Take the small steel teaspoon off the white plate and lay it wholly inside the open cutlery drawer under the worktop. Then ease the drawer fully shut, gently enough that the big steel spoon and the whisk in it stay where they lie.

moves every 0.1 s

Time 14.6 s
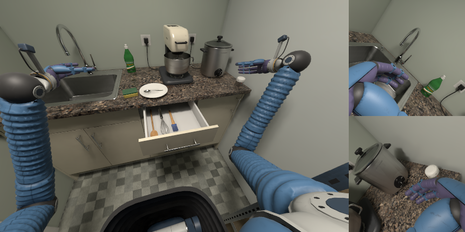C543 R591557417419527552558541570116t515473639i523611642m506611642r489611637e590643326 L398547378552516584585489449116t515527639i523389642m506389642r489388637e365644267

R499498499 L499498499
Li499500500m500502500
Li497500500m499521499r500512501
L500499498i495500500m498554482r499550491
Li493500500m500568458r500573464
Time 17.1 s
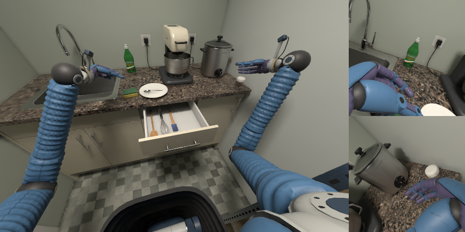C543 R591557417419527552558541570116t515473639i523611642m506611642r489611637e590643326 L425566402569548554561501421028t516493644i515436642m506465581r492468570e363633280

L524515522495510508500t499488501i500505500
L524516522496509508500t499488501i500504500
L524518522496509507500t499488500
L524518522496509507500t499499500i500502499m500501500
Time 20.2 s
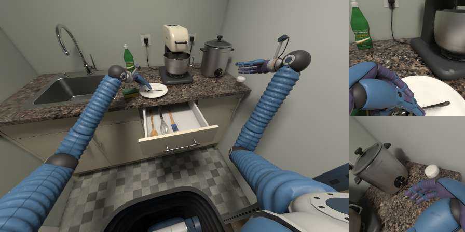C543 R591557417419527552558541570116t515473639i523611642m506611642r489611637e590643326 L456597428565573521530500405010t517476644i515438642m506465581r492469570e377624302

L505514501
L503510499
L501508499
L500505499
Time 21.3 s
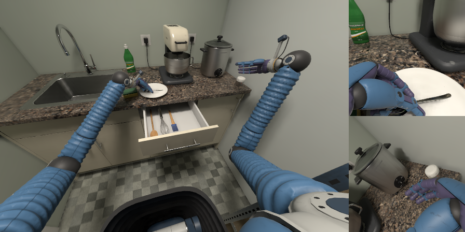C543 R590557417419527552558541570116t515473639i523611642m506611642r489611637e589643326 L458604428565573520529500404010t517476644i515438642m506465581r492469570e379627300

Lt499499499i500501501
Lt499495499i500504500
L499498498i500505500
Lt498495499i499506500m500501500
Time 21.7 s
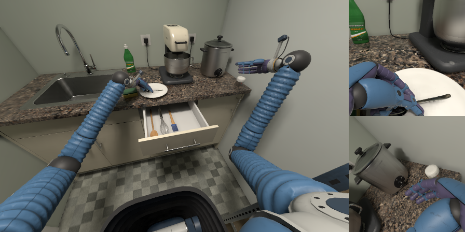C543 R590557417419527552558541570116t515473639i523611642m506611642r489611637e589643326 L458604428565573520529500404004t517471644i515441642m506465581r492469570e379627300

Lt498495500i500505500
Lt498495500i500505500
Lt499495499i500506499
Li500506499
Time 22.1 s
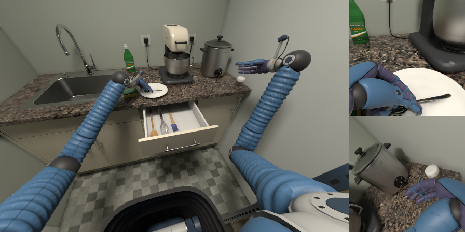C543 R590557417419527552558541570116t515473639i523611642m506611642r489611637e589643326 L458604428565573520529500404000t516467644i515446642m506465581r492469570e379627300

Li500506500
Lt499498500i500503499m501501499
Lt499496500i501505497m501501496r500499497
Lm500500496r500500496
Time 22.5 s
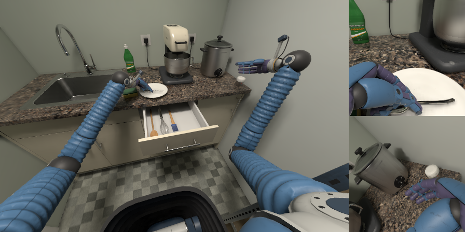C543 R590557417419527552558541570116t515473639i523611642m506611642r489611637e589643326 L458604428565573520529500404000t516467644i515449642m507465580r492468570e379627300

Lt499492499i501506498m500500496r500500496
Lm500500496r500499496
Lt499493499r500499496
Lm500500496
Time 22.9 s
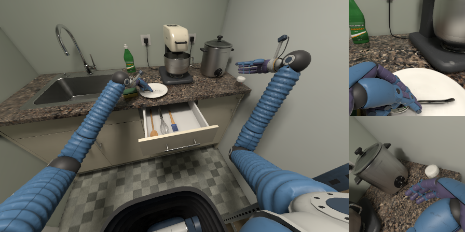C543 R590557417419527552558541570116t515473639i523611642m506611642r489611637e589643326 L458604428565573520529500404000t517465644i515448643m506464578r491468565e379627300

L499495499t498495500r500499498
L499490499
L500483498
L500478496
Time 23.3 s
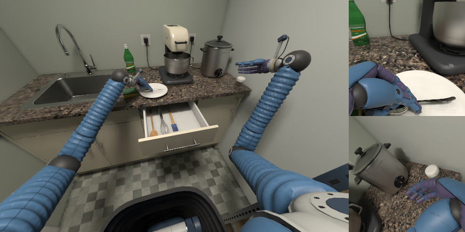C543 R590557417419527552558541570116t515473639i523611642m506611642r489611637e589643326 L458601428565573520529500404000t516465644i515448643m506464577r491466562e379625301

L500476494
L501477492
L501482493
L500487495
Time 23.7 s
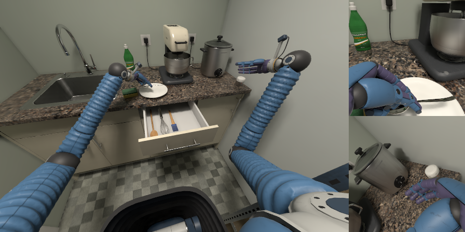C543 R590557417419527552558541570116t515473639i523611642m506611642r489611637e589643326 L458592426565573520529500404000t516465644i515448643m506464577r491466562e378622303

hold
L499497498
hold
hold
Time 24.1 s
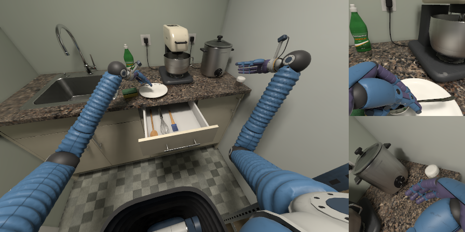C543 R590557417419527552558541570116t515473639i523611642m506611642r489611637e589643326 L458591425565573520529500404000t516465644i515448643m506464577r491466562e378622303

L504498496500498500500
L510498493499496501500
L519498487498494502500
L527497481498491503500e512501506
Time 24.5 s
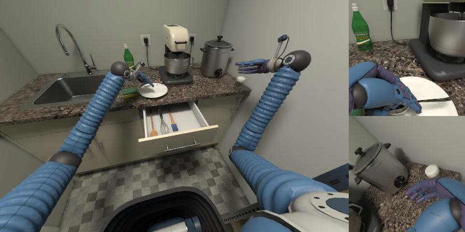C543 R591557417419527552558541570116t515473639i523611642m506611642r489611637e590643326 L461591424563574522533499406000t516465644i515448643m506464577r491466562e380623304

L537497475497488504500
L545497471496485505500
R500498498 L550497469496484505500e527492520
L551497468496484505500e515473527
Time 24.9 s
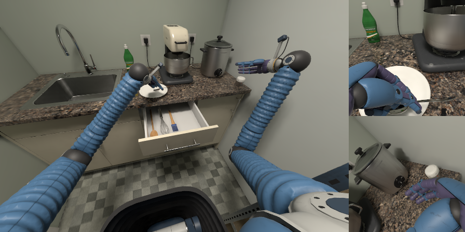C543 R591557417419527552558541570116t515473639i523611642m506611642r489611637e589643326 L480591412553579530553497415000t516465644i515448643m506464577r491466562e389622310

L550497468495483506500e510457532
L549499469495483506500t500495499m500500496e515450535
L550503470495483505500e523450535
L548512471495484505500e530454532
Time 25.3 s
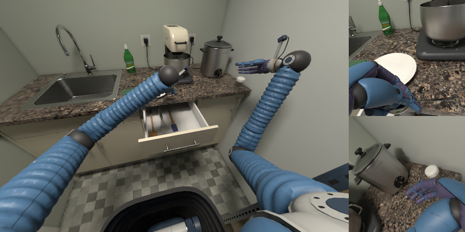C543 R590557417419527552558541570116t515473639i523611642m506611642r489611637e589643326 L501593400538585537573497432000t516465644i515448643m506464576r491466562e396603324

L542525476495485505500e529460526
L534536482496486504500i501507497m501500496e526467520
L523546489496489503500e519474514
R498497499 L515550494497492503500e514476511
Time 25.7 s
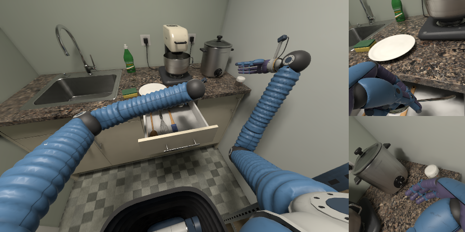C543 R590557416419527552558541570116t515473639i523611642m506611642r489611637e589643326 L515608392525589539585499448000t517465644i516448643m507464575r491466562e405588332

L509548497498493502500e512486507
L507544498498495501500e514505502
L505537498498497501500e512517498
L503531498499498501500e509518497
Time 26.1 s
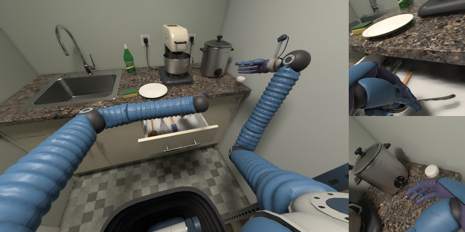C543 R590557417419527552558541570116t515473639i523611642m506611642r489611637e589643326 L518628392519591538589500455000t517464643i516448643m507464575r491466562e410588333

L501525498500499500500e506515496
L500522498e503513496
L500517499e502510497
L499512499e503508498
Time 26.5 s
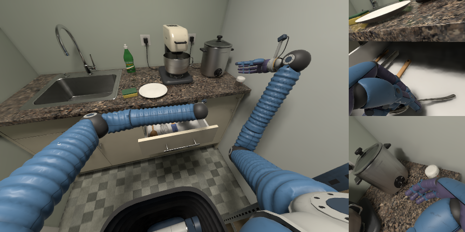C543 R590556416419527552558541570116t515473639i523611642m506611642r489611637e589643326 L518638391518591538590500456000t517464643i516448643m507464575r491466562e411593332

L499508499t498497500i500507497m500500496e502505498
L499506499
L500503499m500501497
hold
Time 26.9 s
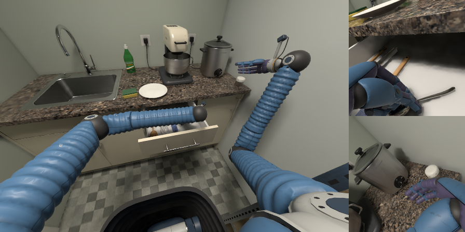C543 R590557417419527552558541570116t515473639i523611642m506611642r489611637e589643326 L518642392518591538590500456000t516466644i515449642m507464574r491466562e411594332

hold
Lt499497500i500503499m500500498
L499497499t500499500i500499500m500500499
Lt500501500
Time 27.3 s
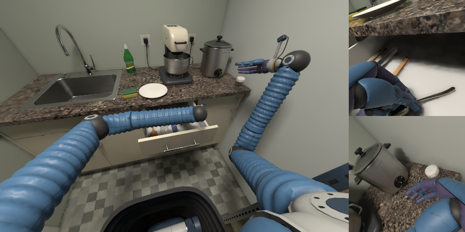C543 R590557417419527552558541570116t515473639i523611642m506611642r489611637e589643326 L518641392518591538590500456000t517466644i515448642m506465575r491466562e411594332

L499496499i500499500m500500499
L500493498t499502500m500500499
L500488498t499502500i500499499
L499477497501502499500t499507500i500495499m500500499
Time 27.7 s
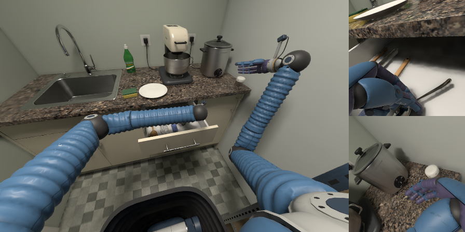C543 R590557417419527552558541570116t515473639i523611642m506611642r489611637e589643326 L518639391518591538590500456000t517467644i515447642m506465575r491466562e411594332

L499465497t498512501i500492500m500501502r500501504e495485505
L498454496501503499500t498510500i500494500m500500502r500502506e495478507
L499447494502503498500t498506500i500498500m500500503r500502506e494476506
L500446486503505497500i500501500m500500503r500501504e492478504
